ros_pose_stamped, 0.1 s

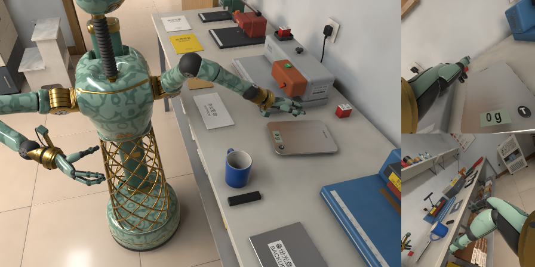R 375 -66 137, -9 99 -6, 98 8 -18, 81, tips 13 -10 103, 18 89 104, 3 90 105. L 286 571 80, 17 32 -93, 15 -94 -30, 0, tips 54 -80 67, 19 -68 88, 4 -70 93. Camera 994 68 775, -71 18 -68, 25 97 0
right_pose: {position: {x: 0.3745, y: -0.0664, z: 0.1374}, orientation: {x: -0.537, y: -0.493, z: -0.413, w: 0.545}}
right_gripper: {position: 0.0806}
right_thumb: {thumb_x: 0.0126, thumb_y: -0.0103, thumb_z: 0.1033}
right_index: {index_x: 0.0178, index_y: 0.0890, index_z: 0.1043}
right_middle: {middle_x: 0.0034, middle_y: 0.0896, middle_z: 0.1053}
left_pose: {position: {x: 0.2858, y: 0.5711, z: 0.0797}, orientation: {x: -0.981, y: -0.059, z: -0.099, w: 0.159}}
left_gripper: {position: 0.0000}
left_thumb: {thumb_x: 0.0538, thumb_y: -0.0802, thumb_z: 0.0666}
left_index: {index_x: 0.0194, index_y: -0.0676, index_z: 0.0880}
left_middle: {middle_x: 0.0041, middle_y: -0.0705, middle_z: 0.0930}

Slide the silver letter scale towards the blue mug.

right_pose: {position: {x: 0.3745, y: -0.0663, z: 0.1374}, orientation: {x: -0.537, y: -0.493, z: -0.413, w: 0.545}}
left_pose: {position: {x: 0.2896, y: 0.6148, z: 0.0645}, orientation: {x: -0.980, y: 0.022, z: -0.076, w: 0.181}}
left_thumb: {thumb_x: 0.0539, thumb_y: -0.0810, thumb_z: 0.0666}
left_index: {index_x: 0.0196, index_y: -0.0673, index_z: 0.0881}
left_middle: {middle_x: 0.0041, middle_y: -0.0703, middle_z: 0.0930}
